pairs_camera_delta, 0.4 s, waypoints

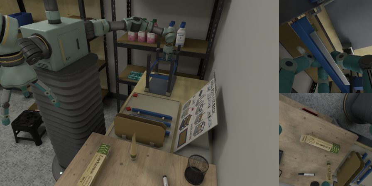R -353 39 568, -3 82 57, 39 -51 77, 142, tips 0 -82 147, 71 41 147, -71 41 147. L 242 -294 1524, 3 65 76, -26 74 -62, 8, tips 0 16 144, 5 -8 142, -6 -8 141. Base. Camera 781, 3 -82 -57

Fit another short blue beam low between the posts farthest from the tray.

R: position x=+0 y=+0 z=+0 rotation rx=+0.0 ry=+0.0 rz=+0.0 thumb thumb_x=+0 thumb_y=+0 thumb_z=+0 middle middle_x=+0 middle_y=+0 middle_z=+0 | L: position x=+1 y=+6 z=-3 rotation rx=-0.1 ry=+3.3 rz=+2.3 grip=-8 thumb thumb_x=+0 thumb_y=-17 thumb_z=-9 index index_x=-13 index_y=+12 index_z=-11 middle middle_x=+13 middle_y=+13 middle_z=-11 | base forward=+0 left=+0 turn_left=+0.0
